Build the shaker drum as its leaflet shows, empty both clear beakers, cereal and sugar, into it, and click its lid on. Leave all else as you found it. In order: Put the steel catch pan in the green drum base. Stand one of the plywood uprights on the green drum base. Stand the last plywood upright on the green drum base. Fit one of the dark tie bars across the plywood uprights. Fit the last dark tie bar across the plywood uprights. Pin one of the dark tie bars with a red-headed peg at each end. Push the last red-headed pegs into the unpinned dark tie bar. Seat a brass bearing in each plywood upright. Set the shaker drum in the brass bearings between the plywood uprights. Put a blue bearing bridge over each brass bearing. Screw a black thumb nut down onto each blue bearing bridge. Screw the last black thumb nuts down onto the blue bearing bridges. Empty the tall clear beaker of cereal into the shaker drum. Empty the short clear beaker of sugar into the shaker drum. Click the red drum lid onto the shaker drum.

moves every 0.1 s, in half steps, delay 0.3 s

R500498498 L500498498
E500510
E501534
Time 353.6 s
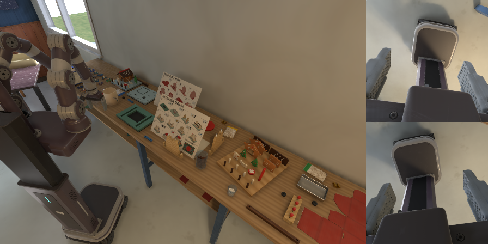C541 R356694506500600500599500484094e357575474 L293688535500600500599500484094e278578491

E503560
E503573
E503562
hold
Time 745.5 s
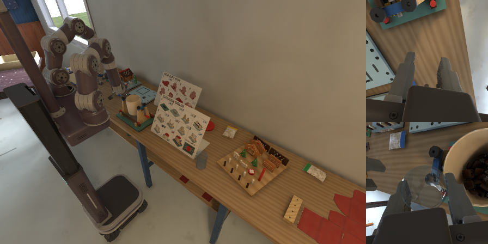C541 R391687548490566574582547469049e397583485 L369686568500600500407500465033e348571536

R501500492457504502500
R501498489457504502500
R501496489463504503500
R499498490470504502500
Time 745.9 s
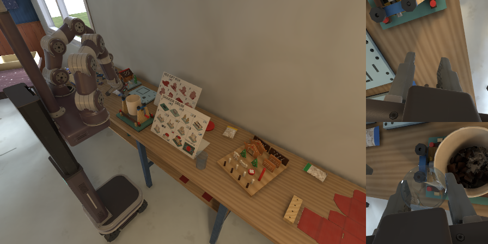C541 R392687547500584554583530453049e391577484 L369686568500600500406500465033e348571536

R499498490472502501500
R499498490469502501500
R500496487462504501500
R498494489470504505500
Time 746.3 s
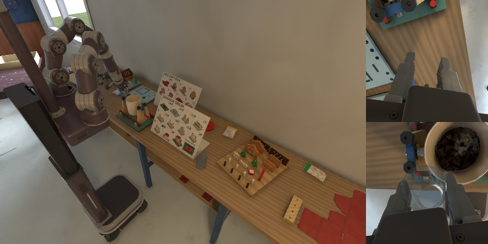C541 R392686545500595531582518445049e391576486 L369686568500600500407500465033e348571536

R498494494488502510500
R496496498510500515500
R494496502527500516500
R495494504537500516500
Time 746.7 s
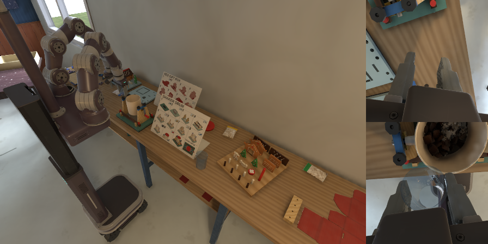C541 R391686544497599511580510441049e392578490 L369686568500600500406500465033e348571536

R500492506539502514500e515498469
R501492507539502514500
R501494507536500514500
R498492504535500512500e507548431 Le501500502
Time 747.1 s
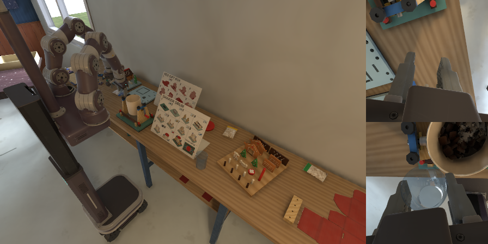C541 R390685545486594531578530445049e395576486 L369686568500600500406500465033e348571536

R498492501529500509500
R498496501521500509500
R497496500512500505500
hold
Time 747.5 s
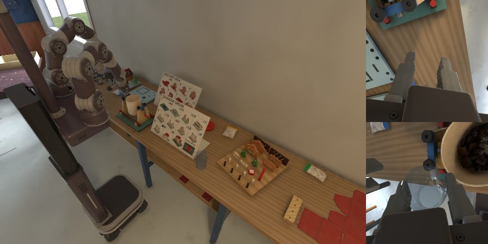C541 R390684547478580556573552456049e397586470 L369686568500600500407500465033e348571536

hold
hold
hold
B501498500
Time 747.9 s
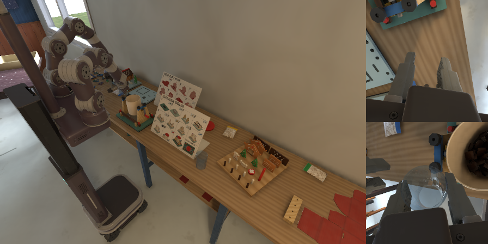C541 R390684547476576560572556459049e397588467 L369686568500600500406500465033e348571536

B503491500
B506480500
R508498493501500502500 B510468500
B514457500
B517448500
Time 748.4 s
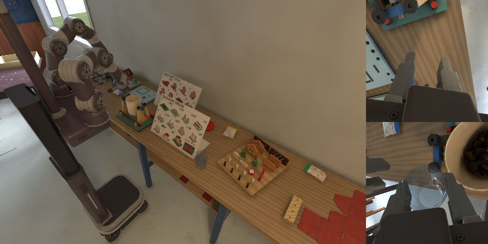C541 R393684546476576560573555459049e401588465 L371686567501600499407500464033e352571534

B518443500
R500500500 B519441500
B519441500
B518443500
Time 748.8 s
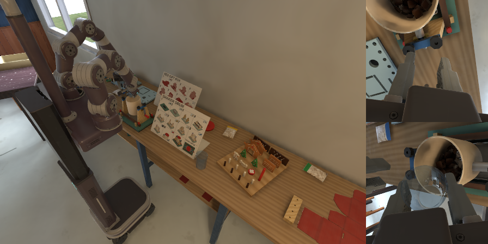C541 R412684538476576561572556459049e416588458 L391686558500600500406500465033e367571528

B517447500
B515455500
B512464500
B508475500
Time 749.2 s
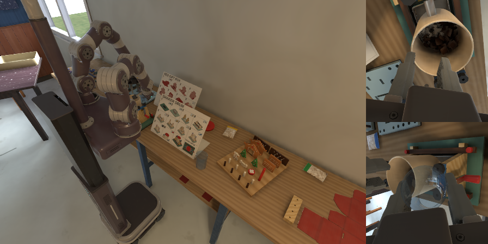C541 R439684526476576561572556459049e446588446 L418686547500600500407500464033e397571515

B504488500
hold
hold
hold
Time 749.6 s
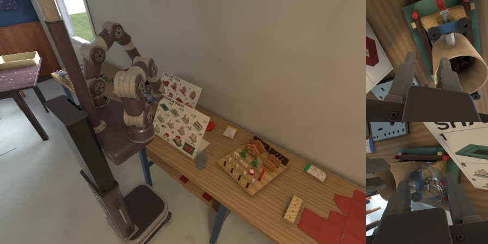C541 R452684521475576561572556459049e457588441 L430686542499600500406499465033e408571510

hold
hold
hold
hold
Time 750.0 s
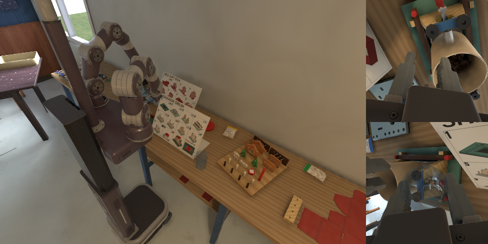C541 R449684522476576560572556459049e457589442 L428686543500600500407500465033e408571511

hold
hold
R502498496
R516502481500502497500
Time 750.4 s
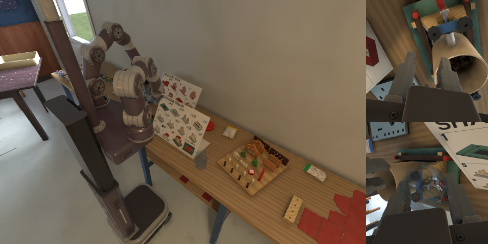C541 R450684522476576561572556459049e457588441 L429686542500600500407500465033e408571510

R533508461499506496500e507494481 Le499500498
R553514439498510491500e509490471
R567518424497514487500e512484468 Le500500500
R573520416497514487500
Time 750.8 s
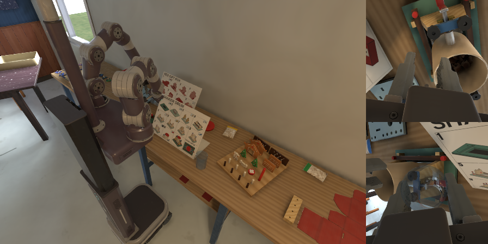C541 R454685518478576561572555457049e458588439 L429686543500600500407500465033e408571510

R574522415497514487500
R576522416495516485500
R577522415494516487500
R577522415494516487500
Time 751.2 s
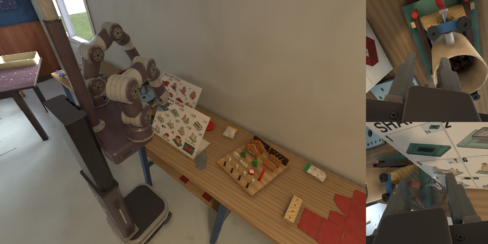C541 R467688503489578561572549451049e460586433 L429686542500600500407500465033e408571510

R576520413495516485500
R577520412495516485500
R576520413495514485500
R577520412495516485500
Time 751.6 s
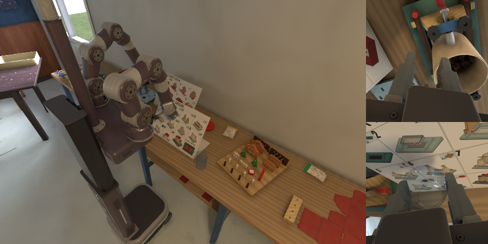C541 R485694483505581559570539440049e468583429 L429686542500600500407500465033e408571510

R577522412495516485500
R576520413495516485500
R575520412495516485500
R575520412494516487500
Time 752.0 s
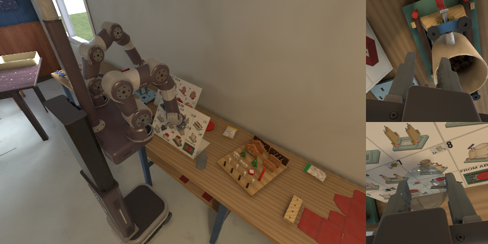C541 R502699465519581556566532432049e476586422 L429686542500600500407500465033e408571510

R576520411494516487500
R576520411494516487500
R576520411495516485500
R575518412495516485500
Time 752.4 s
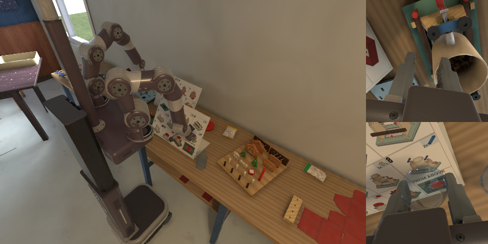C541 R518703446532580551561524424049e483590413 L429686542500600500407500465033e408571510

R575518412494516487500
R575518412494516487500
R573518410495516485500
R573518410495516485500
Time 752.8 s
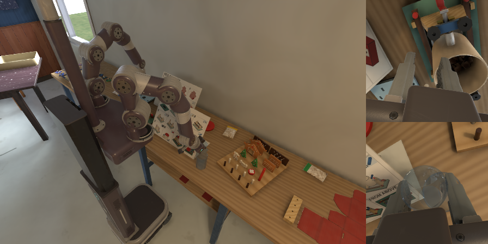C541 R535708427545578545554516418049e489597403 L429686542500600500407500465033e408571510

R575518409494516487500
R573518410494516487500
R573518410495516488500
R573518410497516487500e556530449 Le499500498
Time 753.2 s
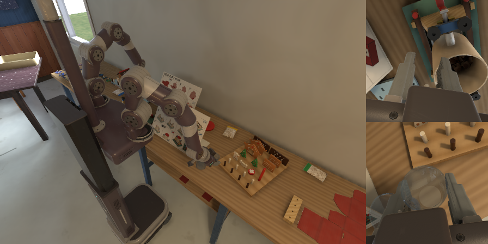C541 R551712409556574537546509412049e494605394 L429686542500600500407500465033e408571510

R570522416495516485500
R556548430495514488500
R539572450496510493500
R518584474
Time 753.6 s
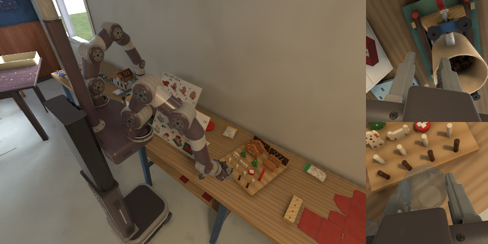C541 R567717390567569529537503407049e503614384 L429686542500600500407500465033e408571510

R502582490
R496564498
R496542501
R497518500
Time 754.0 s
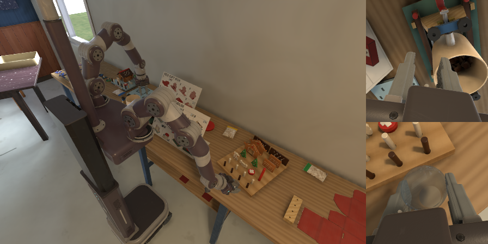C541 R573734383570567525533501406049e506633381 L429686542500600500407500465033e408571510

R497504500
hold
hold
hold
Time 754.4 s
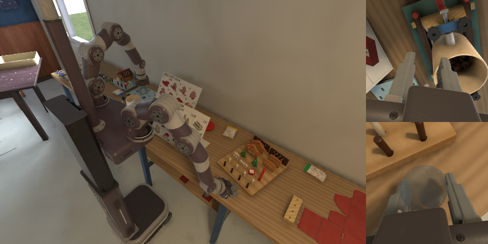C541 R573740383570567525533500406049e506639381 L429686542500600500407500465033e408571510

hold
hold
R497496503
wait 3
R497500500
R497504500
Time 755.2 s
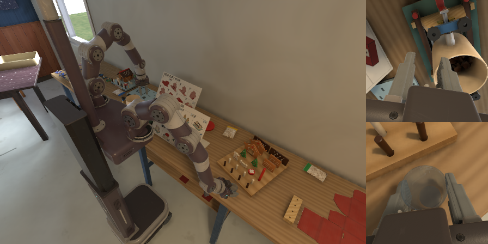C541 R573740384570567525533500406049e506639381 L429686542500600500407500465033e408571510

R497506500
R497506500
R497506500
R497506500
R497506500
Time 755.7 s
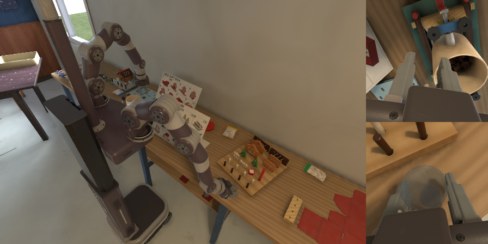C541 R573741384570567525533500406049e506640381 L429686542500600500407500465033e408571510

R497498500
hold
hold
hold
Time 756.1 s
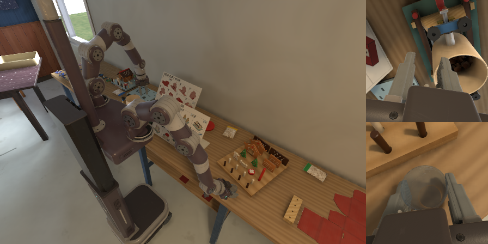C541 R573743384570567525533500406049e506642381 L429686542500600500407500465033e408571510

hold
hold
R497496500500500500523
hold
R497498500
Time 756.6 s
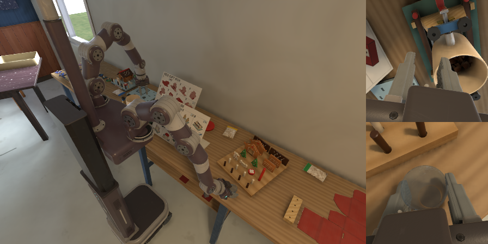C541 R573743384570567525533500406049e506641381 L429686542500600500407500465033e408571510

R497498500
hold
hold
hold
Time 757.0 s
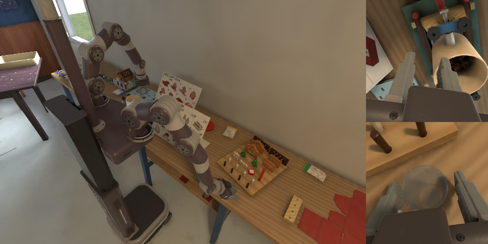C541 R573743384570567525533500406072e506641381 L429686542500600500407500465033e408571510

R482482494
R464462489
R459434486e468438493 Le499500498
R460412487
R474396491
R490392498
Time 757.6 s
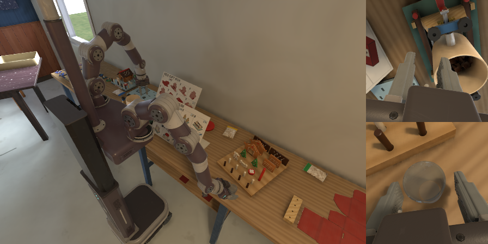C541 R568737382570567525533500406072e502633380 L429686542500600500407500465033e408571510

R500388500
R500384500
R498384501
R498384501
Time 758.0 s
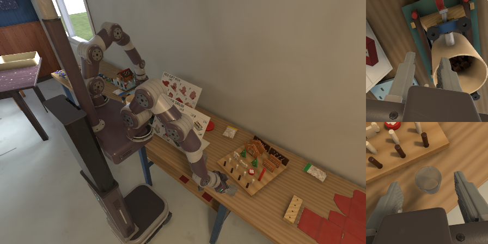C541 R563715380570567524533500405072e496612381 L429686542500600500407500465033e408571510

R498386501
R500384500
R500386500
R500384500
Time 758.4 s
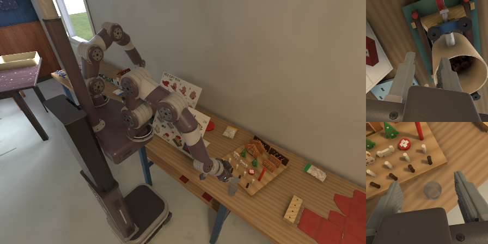C541 R563690381570567524533500405072e489591385 L429686542500600500407500465033e408571510

R498386501
R498386501500498503500
R496400501497498515500
R494418500492498528500
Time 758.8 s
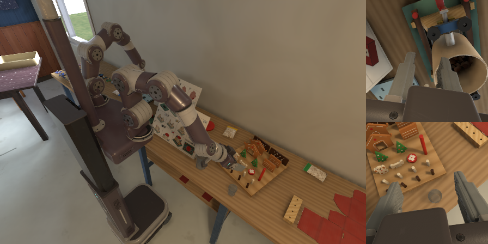C541 R563666381570567524532500405072e482574390 L429686542500600500407500465033e408571510

R493448498489500533500
R492472497487500535500
R492490497487498537500
R490498495487500537500
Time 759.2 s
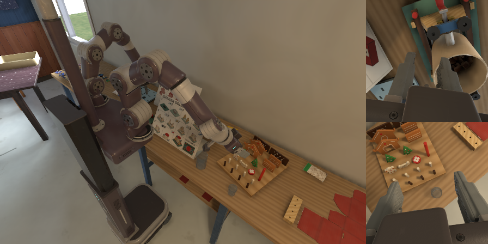C541 R563646381560577521533500406072e479560393 L429686542500600500407500465033e408571510

R490502495486500536500
R489506496486500536500
R488514495486500536500
R488526495486500536500
